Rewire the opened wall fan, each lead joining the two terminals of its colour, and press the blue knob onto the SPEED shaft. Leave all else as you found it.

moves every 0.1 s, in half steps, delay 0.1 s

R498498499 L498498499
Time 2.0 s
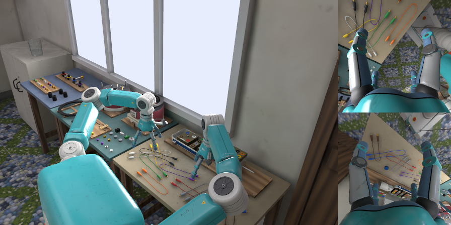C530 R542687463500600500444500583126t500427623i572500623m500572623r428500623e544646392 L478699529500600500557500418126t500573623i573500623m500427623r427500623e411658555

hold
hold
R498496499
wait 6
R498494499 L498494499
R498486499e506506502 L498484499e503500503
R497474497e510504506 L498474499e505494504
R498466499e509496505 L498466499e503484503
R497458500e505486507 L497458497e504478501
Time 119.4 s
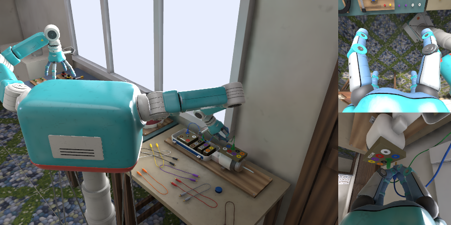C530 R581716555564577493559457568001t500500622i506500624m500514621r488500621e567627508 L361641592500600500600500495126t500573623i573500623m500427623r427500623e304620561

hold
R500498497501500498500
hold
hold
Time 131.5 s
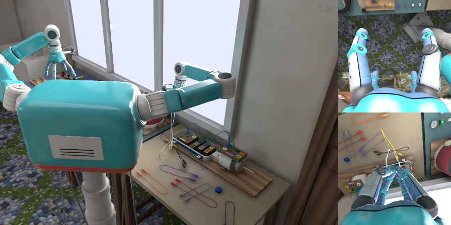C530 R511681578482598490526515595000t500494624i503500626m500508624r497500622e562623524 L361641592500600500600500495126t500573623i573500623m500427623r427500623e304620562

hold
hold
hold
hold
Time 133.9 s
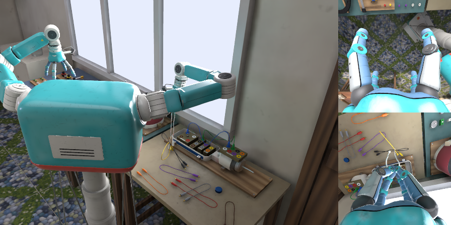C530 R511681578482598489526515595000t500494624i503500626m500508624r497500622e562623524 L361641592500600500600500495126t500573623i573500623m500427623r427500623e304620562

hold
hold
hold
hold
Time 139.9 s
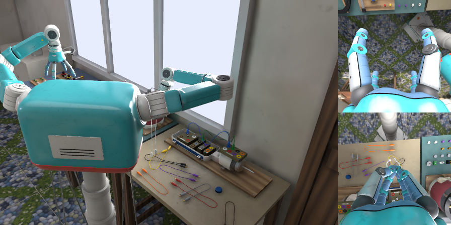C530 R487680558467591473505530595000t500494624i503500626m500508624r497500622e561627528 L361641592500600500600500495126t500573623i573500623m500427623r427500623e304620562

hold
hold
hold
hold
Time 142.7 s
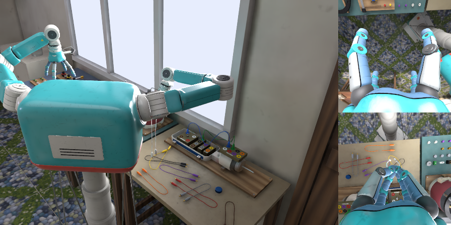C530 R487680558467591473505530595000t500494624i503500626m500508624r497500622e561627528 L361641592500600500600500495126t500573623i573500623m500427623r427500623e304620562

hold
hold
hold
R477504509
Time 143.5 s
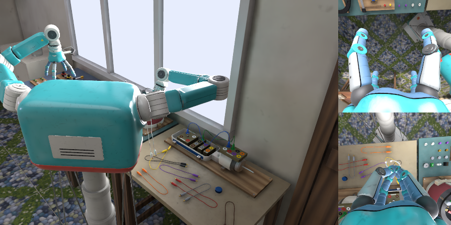C530 R477683562467590473504530595000t500494624i503500626m500508624r497500622e554633539 L361641592500600500600500495126t500573623i573500623m500427623r427500623e304620562

R443514522e461514548
R442514521
R441514523
R443512522
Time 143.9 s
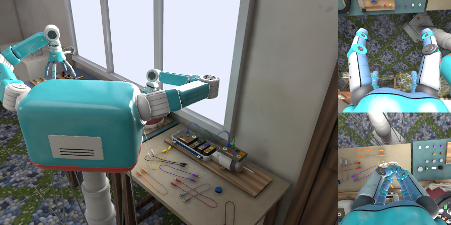C530 R465686567467591473505530595000t500494624i503500626m500508624r497500622e544636549 L361641592500600500600500495126t500573623i573500623m500427623r427500623e304620561

R448514521
R467526511
R490538505
R514534515
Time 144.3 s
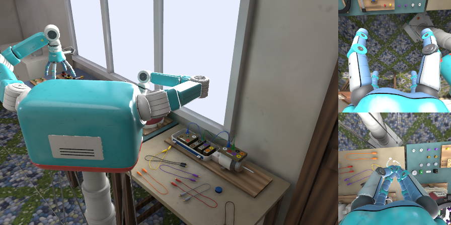C530 R456692571468591473505530595000t500494624i503500626m500508624r497500622e538641554 L361641592500600500600500495126t500573623i573500623m500427623r427500623e304620561

R529520531
R535514539
R534514540
R534514540
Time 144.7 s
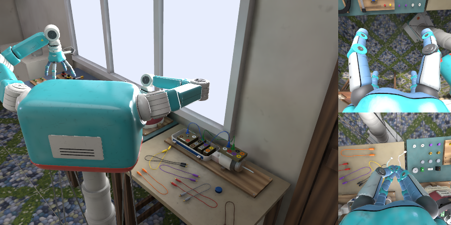C530 R462697578467590473505530595000t500494624i503500626m500508624r497500622e539643553 L361641592500600500600500495126t500573623i573500623m500427623r427500623e304620561

R533514539
R534514537
R534514537
R533514539
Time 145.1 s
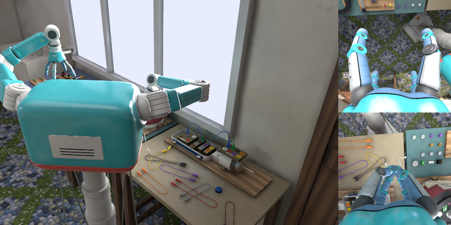C530 R469700586467590473505530595000t500494624i503500626m500508624r497500622e539644552 L361641592500600500600500495126t500573623i573500623m500427623r427500623e304620561

R532516536
R531520519501502498500
R528530501503504497500
R536544489502510491500
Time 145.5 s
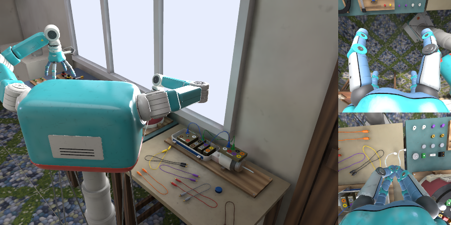C530 R476705592467591473505530595000t500494624i503500626m500508624r497500622e539646551 L361641592500600500600500495126t500573623i573500623m500427623r427500623e304620561

R546558484502516489500
R551564481503520487500e528510471
R552564479505524485500
R551560478505526485500
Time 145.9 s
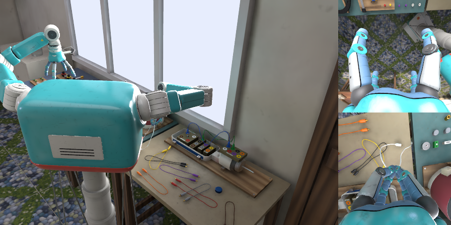C530 R486718589472594479519527594000t500494624i503500626m500508624r497500622e545649546 L361641592500600500600500495126t500573623i573500623m500427623r427500623e304620561

R552562474506526484500
R552562471506526484500
R552558468506528484500
R550556464507528485500
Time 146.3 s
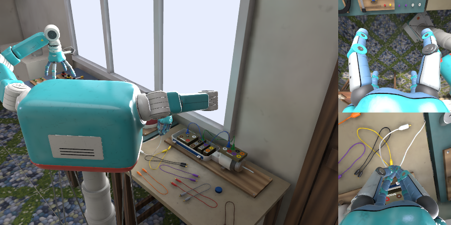C530 R497732584480597487540520589000t500494624i503500626m500508624r497500622e550652539 L361641592500600500600500495126t500573623i573500623m500427623r427500623e304620561

R550556461509526487500
R549558458508524488500
R547556461506522490500
R541552464505518491500
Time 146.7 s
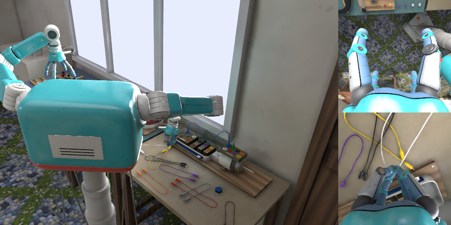C530 R507745576487599496558511581000t500494624i503500626m500508624r497500622e554655531 L361641592500600500600500495126t500573623i573500623m500427623r427500623e304620561

R544548467504516493500m500456449e510512477
R543538471501510493500r539500454
R545526475t500535468i455500447m500457450r538500455
Rt500526478i465500465m500465466r530500470
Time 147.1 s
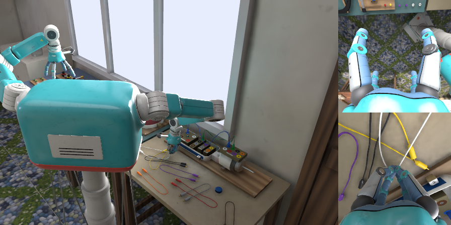C530 R509753573487599501564507577000t500494624i503500626m500508624r497500622e555658528 L360641592501600500600499495126t500573623i573500623m500427623r427500623e304620561

Rt500503493i490500487m500490489r505500492
Rt500486499i517500498m500511498r484500500
Rt500483499i519500498m500514499r481500501
Rt500481501i521500500m500516501r478500502
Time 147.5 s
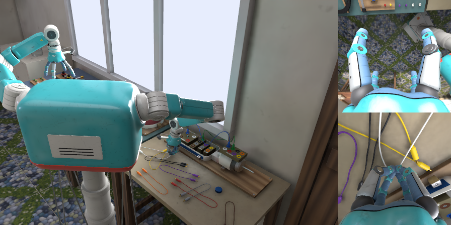C530 R509754573487599501564507577005t500492621i508500621m500511621r492500621e555658528 L360641592501600500600499495126t500573623i573500623m500427623r427500623e304620561

Rt500479503i520500502m500510502r487500502
Rt500476504i522500505m500503501r496500501
Rt500474505i524500507r501500500
Rt500472506i526500509
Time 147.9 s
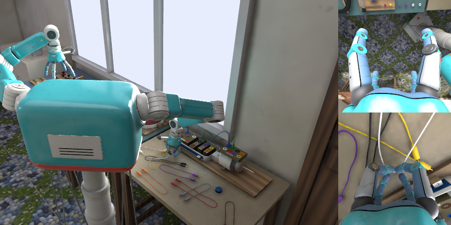C530 R509754573488599501564507577019t500491617i511500615m500523623r476500623e555658528 L360641593501600500600499495126t500573623i573500623m500427623r427500623e304620561

Rt500470507i529500510r502500500
Rt500468507i532500511
Rt500466508i534500512
Rt500465508i537500512
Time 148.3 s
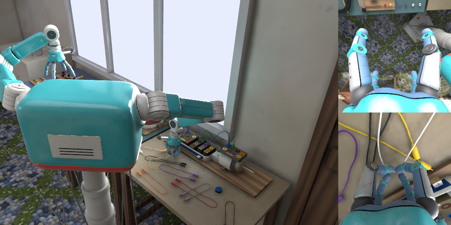C530 R509754573488599501564507577019t500489617i511500615m500522623r478500623e555659528 L360641592501600500600499495126t500573623i573500623m500427623r427500623e304620561

Rt500464508i540500512
Rt500464507i543500511
Rt500463507i545500510
Rt500462507i546500509
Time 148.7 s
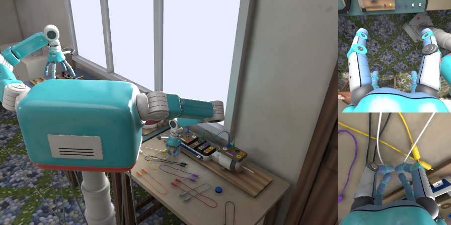C530 R509754573488599501564507577020t500488619i510500617m500522623r478500623e555658528 L360641592501600500600499495126t500573623i573500623m500427623r427500623e304620561

Rt500461507i547500509
Rt500460507i549500509
Ri550500508
Rt500459506i551500507
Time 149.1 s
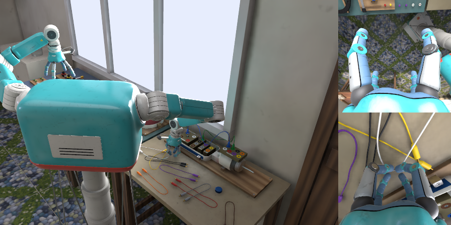C530 R509754573488599501564507577020t500488620i511500618m500522623r478500623e555658528 L360641592501600500600499495126t500573623i573500623m500427623r427500623e304620561

Ri552500507
Ri553500507
hold
hold
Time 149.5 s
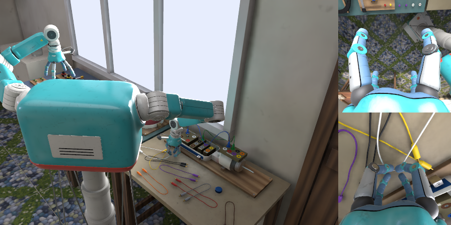C530 R510754573488599501564507577020t500488620i511500618m500522623r478500623e555658528 L360641592501600500600499495126t500573623i573500623m500427623r427500623e304620561

hold
Rt500458506
hold
hold
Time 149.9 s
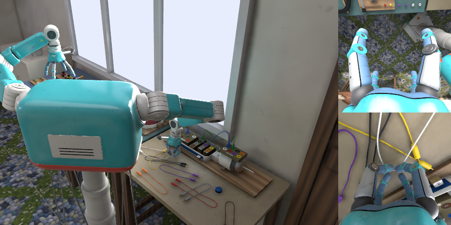C530 R510754573488599501564507577020t500488620i511500618m500522623r478500623e555658528 L360641592501600500600499495126t500573623i573500623m500427623r427500623e304620561

hold
hold
hold
hold
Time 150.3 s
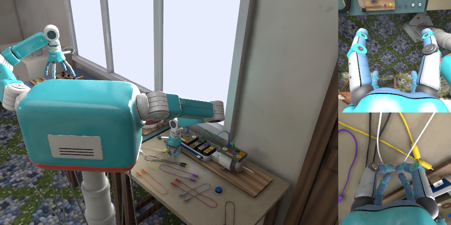C530 R510754573488599501564507577020t500488620i511500618m500522623r478500623e555658528 L360641592501600500600499495126t500573623i573500623m500427623r427500623e304620561

hold
hold
R522500490
R508498494
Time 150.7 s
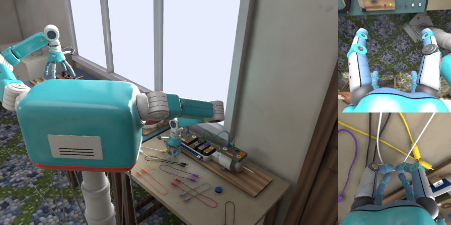C530 R510754573488599501564507577020t500488620i511500618m500522623r478500623e555659528 L360641592501600500600499495126t500573623i573500623m500427623r427500623e304620561

R496496499
R486492504
R478490507
R468490512t500512498i488500498
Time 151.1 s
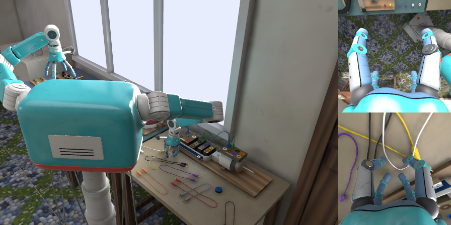C530 R507754573491600499565506576056t500452627i553500627m500522623r478500623e552660531 L361641592500600500600500495126t500573623i573500623m500427623r427500623e304620561

R479494509t500527497i468500498
Rt500526497i466500497
Ri480500497
Rt500506499
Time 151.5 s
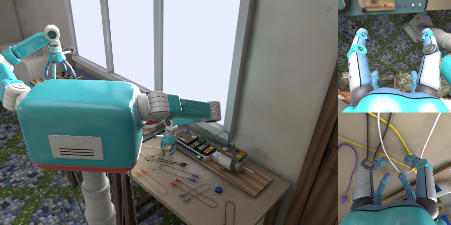C530 R504753575491600499565506576034t500475624i528500625m500522623r478500623e551661532 L361641592500600500600500495126t500573623i573500623m500427623r427500623e304620561

hold
hold
hold
hold
